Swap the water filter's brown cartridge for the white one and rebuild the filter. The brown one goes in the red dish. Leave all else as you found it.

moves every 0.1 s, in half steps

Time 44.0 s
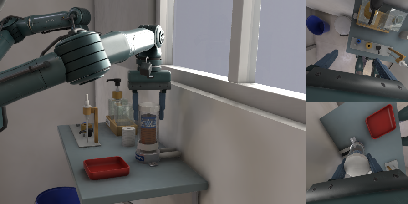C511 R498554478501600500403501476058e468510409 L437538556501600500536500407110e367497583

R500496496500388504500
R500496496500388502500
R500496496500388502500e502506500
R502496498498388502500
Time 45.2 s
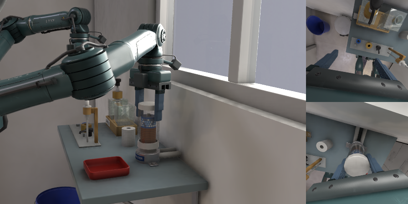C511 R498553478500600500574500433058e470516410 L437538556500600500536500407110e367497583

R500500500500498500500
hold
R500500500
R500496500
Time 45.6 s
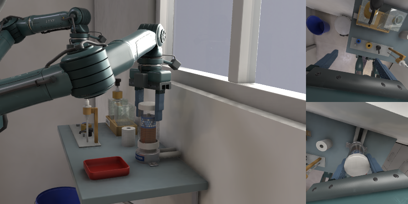C511 R498553478500600500575500434058e470516410 L437538556500600500536500407110e367497583

R500484500
R500466500
R500438502500506500500
R500414502500510500500
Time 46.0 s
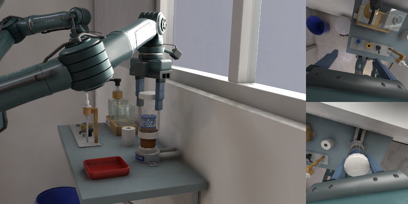C511 R498544478500600500573500432058e469513412 L437538556500600501536500407110e367497583

R500402500500512500500e476442526
R500400498500514500500e468436528
R500406496500514500500e470446530
R502424490500512500500e472456524
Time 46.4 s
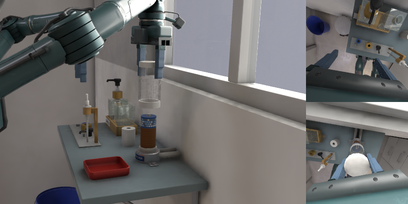C511 R498523477500600500566500425058e463501418 L437538556500600501536500407110e367497583

R506454470500510500500e480468492
R510482446500510500500
R514516424500512500500
R514544416500512500500
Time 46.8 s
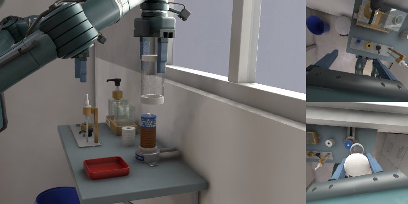C511 R501522464500600500560500420058e462498410 L437538556500600500536500407110e367497583

R512566420500514500500
R510576430500514500500
R510586444500514500500e504538428
R508592458500514500500e502538442
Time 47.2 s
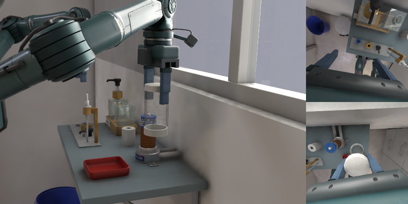C511 R503539451500600501551500414058e464506392 L437538556501600500536500407110e367497583

R504588474500512500500e502536458
R500578486500510500500
R500556494500508500500
R500532498
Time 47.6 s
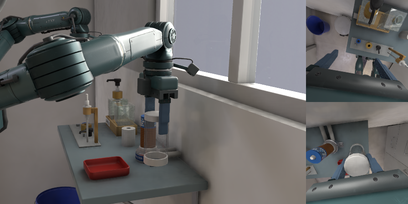C511 R503554448500600501545500411058e464513385 L437538556500600500536500407110e367497583

R500514500
hold
hold
hold
R500510500
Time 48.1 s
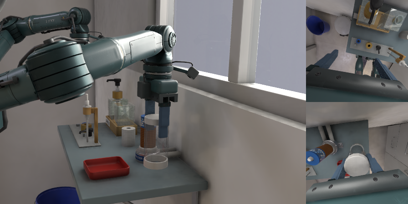C511 R503555448500600501545500411058e464514384 L437538556500600500536500407110e367497583

R498524500
R498532498
R500530500
R500522500
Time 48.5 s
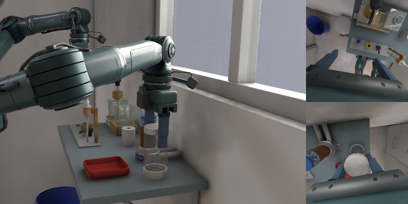C511 R503562448500600501545500411058e465516383 L437538556500600500536500407110e367497583

R500514500
R500508500
hold
hold
R498502500
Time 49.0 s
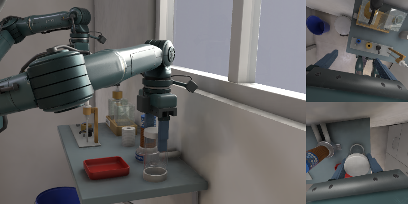C511 R503563448500600501545500411058e465517383 L437538556500600500536500407110e367497583

R498504500
hold
hold
R500500500500500500500
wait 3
R500500500500500500515
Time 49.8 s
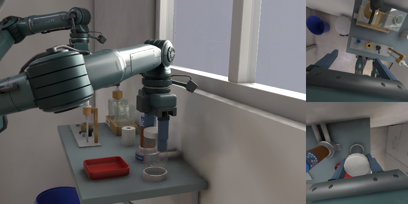C511 R503563448501600501545500411059e465517383 L437538556500600500536500407110e367497583

hold
hold
hold
R500494500
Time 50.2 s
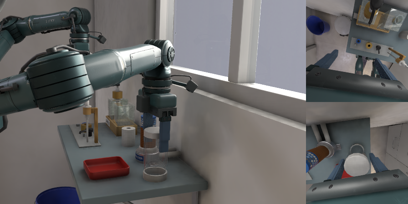C511 R503563448501600501545500411073e465517383 L437538556500600500536500407110e367497583

R500480500500500502500
R500458500
R500434500
R500422506500498500487
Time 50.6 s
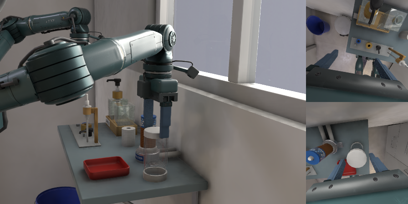C511 R503552448500600501545501411073e464514384 L437538556500600501536500407110e367497583

R496424524500492500500
R494438546498486500500
R490454574498482500500
R486470592500480500500e506472582
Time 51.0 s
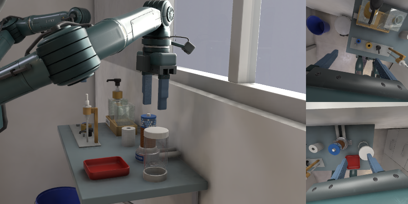C511 R501540460500600500554500416060e465508395 L437538556500600501536500407110e367497583

R484486598500480500500
R486502590500482500500
R490518568500486500500
R494526542500490500500
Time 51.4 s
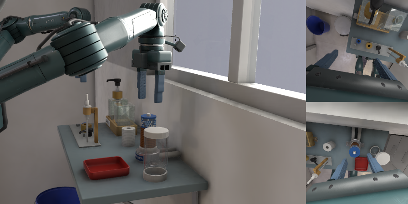C511 R499541477500600499564500423060e466506411 L437539556500600501536500407110e367497583

R496528516500492500500
R498522504
hold
hold
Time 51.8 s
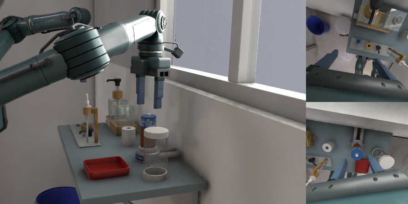C511 R498545478500600499566500425060e467508412 L437538556500600500536500407110e367497583

hold
R500514500
R500532500
R500554498
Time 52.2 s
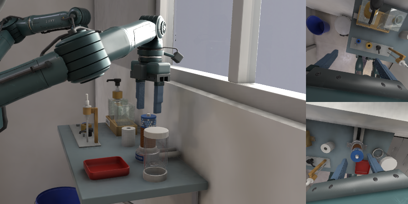C511 R498549478500600499566500425060e468509411 L437538556500600500536500407110e367497583

R500566498
R500574500
R500572502e508526490
R500556500e506520494
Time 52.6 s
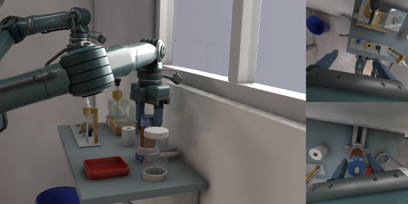C511 R498565478499600499566500425060e470516409 L437538556500600500536500407110e367497583

R500536500e504514496
R500518500e502506498
hold
hold
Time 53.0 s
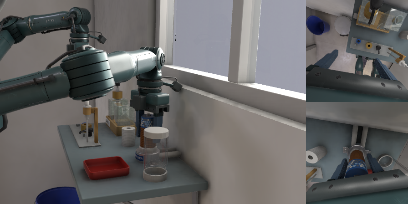C511 R498568478500600499566500425060e470517408 L437538556501600501536500407110e367497583

R500500500502500500467
hold
hold
hold
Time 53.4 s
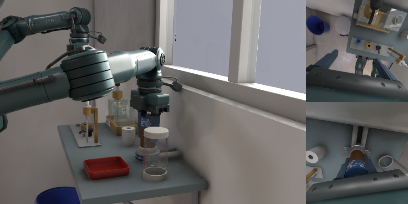C511 R498568478500600500566500425039e470518408 L437538556500600500536500407110e367497583

hold
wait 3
R500488500
R500476500
R500448500
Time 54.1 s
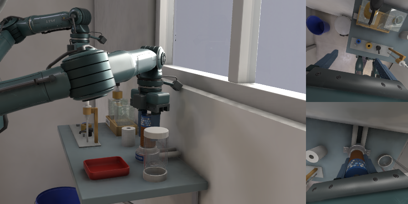C511 R498567478499600500566501425039e470517408 L437539556500600500536500407110e367497583

R500420500
R500398500
R500378500
R500380500
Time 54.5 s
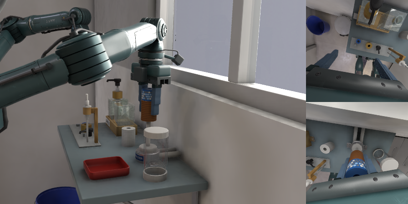C511 R498546478499600500566501425039e468510411 L437538556500600500536500407110e367497583

R498400498
R488438490
R476492478e494488470
R458526460
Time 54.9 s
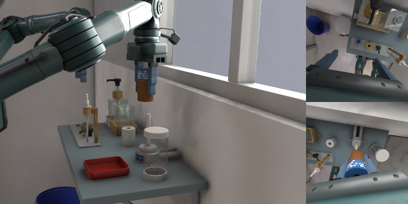C511 R495537475500600500566500425039e465504410 L437539556500600500536500407110e367497583

R442542446
R436554442
R436564442
R440574446
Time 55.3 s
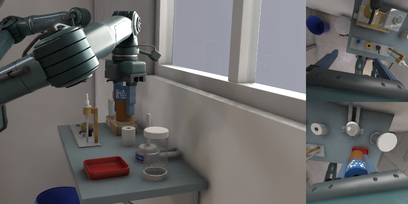C511 R481549462500600500566500425039e465508392 L437539556500600500536500407110e367497583

R446578452e490530436
R458580464e492528452
R472572476
R486554488
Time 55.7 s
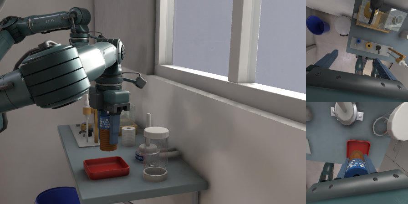C511 R473565455499600500566500425039e463515381 L437538556500600500536500407110e367497583

R496534498
R500516500
hold
hold
hold
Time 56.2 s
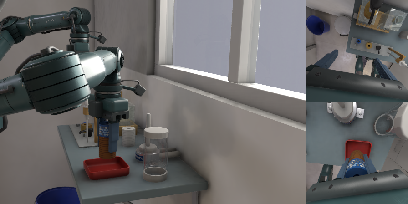C511 R473568455499600500566501425039e464517380 L437538556501600500536500407110e367497583

R500514500
R500528500
R500536500
R500534500500500498500
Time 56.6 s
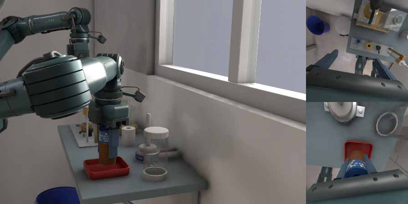C511 R474573455499600500566501425039e464519380 L437538556500600500536500407110e367497583

R498528500
R500518500
R500508500
hold
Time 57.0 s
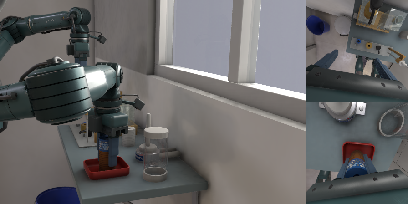C511 R473577455500600500566500425039e465521380 L437538556501600500536500407110e367497583

hold
R500500500500500500519
hold
hold
hold
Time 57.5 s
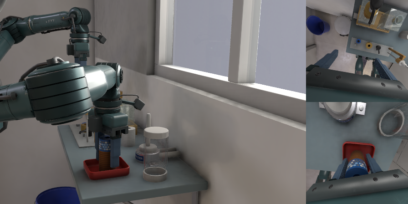C511 R473577455500600500566500425058e465521380 L437538556500600500536500407110e367497583

hold
hold
R500492500
R500478500
R500454502e494476502
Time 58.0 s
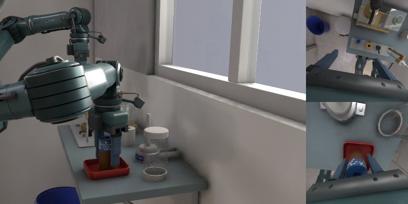C511 R473575455500600500566500425058e465521380 L437538556500600500536500407110e367497583

R500430502e492466504
R500418502500500500505e492466508
R500422502e492468508
R504436516e498470524
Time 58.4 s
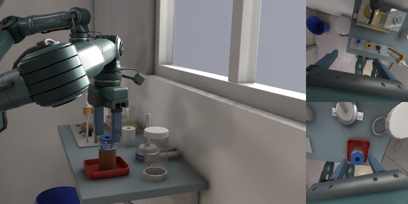C511 R473559456500600500566500425063e463513381 L437538556501600501536500407110e367497583

R508450542e506470548
R514466570
R518480588
R518494598
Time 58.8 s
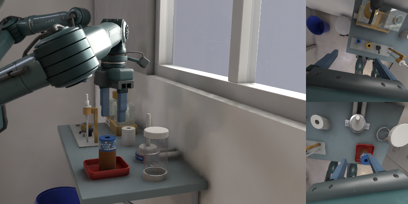C511 R476551469500600500566500425063e465508395 L437538556500600501536500407110e367497583

R518502602500500500500
R518510602
R520516602e498502602
R520522600
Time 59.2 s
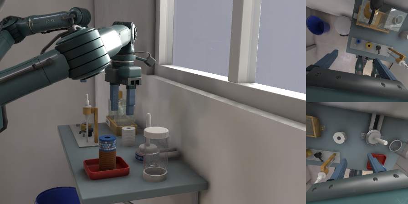C511 R480553491499600499566500425063e467508418 L437538556500600501536500407110e367497582

R518528596
R514534582
R512540560
R508540534
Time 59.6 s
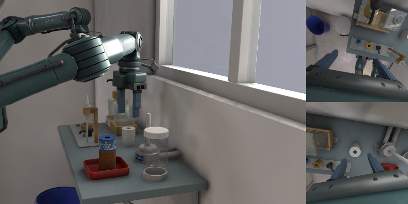C511 R483559508500600499566500425063e465513436 L437538556501600501536500407110e367497582

R504532512
R502520502
hold
R500502500
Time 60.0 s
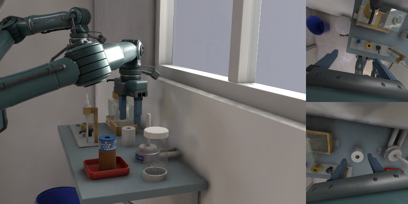C511 R483564510500600500566500425063e465515437 L437538556501600501536500407110e367497582

hold
hold
R498512498
R494528496
R496548496
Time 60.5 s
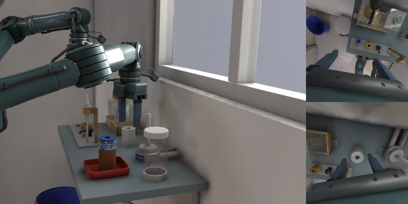C511 R483567509500600500566500425063e466516436 L437538556501600500536500407110e367497583

R498560496
R500552498
R500536500
R500516500
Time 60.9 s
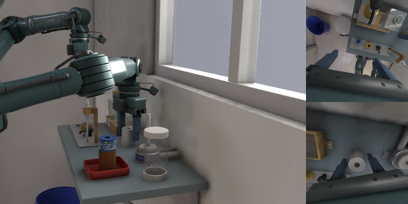C511 R483577509500600500566500425063e467521435 L437538556500600500536500407110e367497583

R498506500
hold
R500500500500500500464
hold
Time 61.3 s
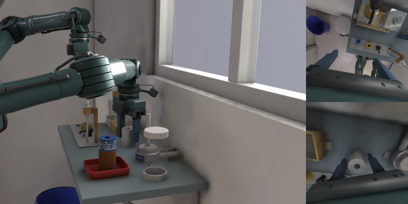C511 R483578509500600500566500425061e468521435 L437538556501600500536500407110e367497583

hold
hold
hold
hold
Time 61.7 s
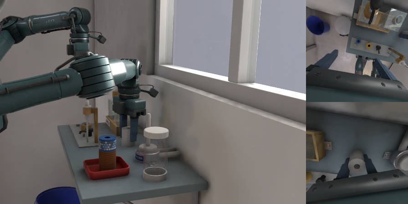C511 R483578509500600500566500425039e468521435 L437538556500600500536500407110e367497583

hold
hold
R500484500
R500466500
R502440496500504500500e492468500
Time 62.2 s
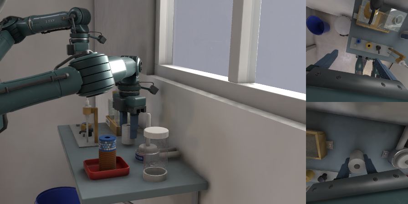C511 R483575509500600500566500425039e467520435 L437538556500600500536500407110e367497582

R506420488500510500500e490458496
R514410474500516500500e490454484
R522412460500520500500
R528416448500522500500
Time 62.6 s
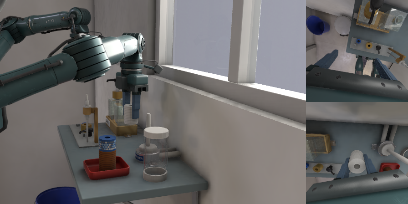C511 R485557504500600500557500418039e465511431 L437539556500600500536500407110e367497583

R530420440498520500500
R534426434498520500500
R536434430500520500500
R536446428500520500500
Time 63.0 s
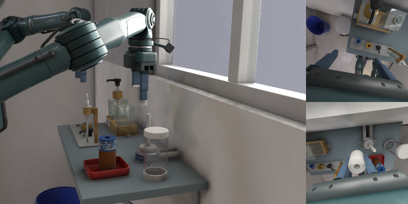C511 R492541490500600500544500410039e464504422 L437538556500600500536500407110e367497583

R534460432500518500500
R526484448498514500500
R518508466498510500500
R508522484500506500500
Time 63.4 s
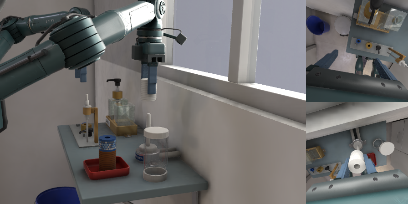C511 R498536478500600500534500406039e465504415 L437538556501600500536500407110e367497583

R502522496500504500500
R500514502
hold
hold
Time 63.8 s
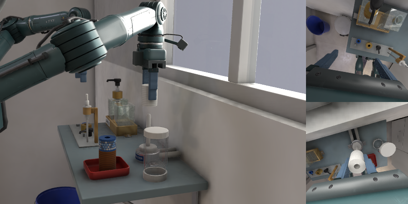C511 R498540478500600500533500405039e465505413 L437538556500600500536500407110e367497583

hold
R498514500e500498494
R498530500
R500534498
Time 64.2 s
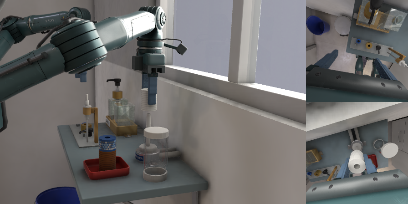C511 R498544478500600500533499405039e466505412 L437538556501600501536500407110e367497583

R500532498
R500534500
R500544500
R500564500
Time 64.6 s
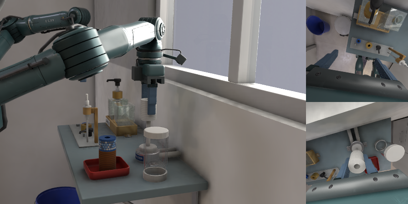C511 R498551478501600500533500405039e467508410 L436538556501600500536500407110e367497583

R500584500
R500582500500500502500
R500570500
R498552500
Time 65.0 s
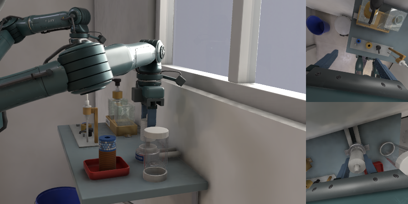C511 R498565478500600500532500405039e470514408 L437538556501600500536500407110e367497583

R500538500
R500530500
R498526500e500502500
hold
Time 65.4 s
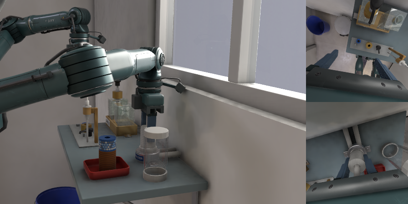C511 R498568478500600500532500405039e470516408 L436538556501600501536500407110e367497583

R498516500
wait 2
R498508500
R498502500498500500520
R498500500
hold
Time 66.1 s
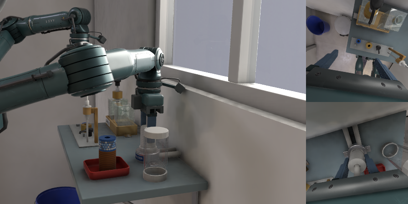C511 R498568478500600500532500405049e470515408 L437539556500600500536500407110e367497582

hold
hold
hold
R502496500
R502484500
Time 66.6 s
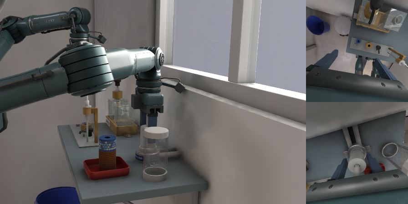C511 R498568478500600500532499405059e470515408 L437538556501600501536500407110e367497582

R500466500
R500440500
R500420500
R500418500
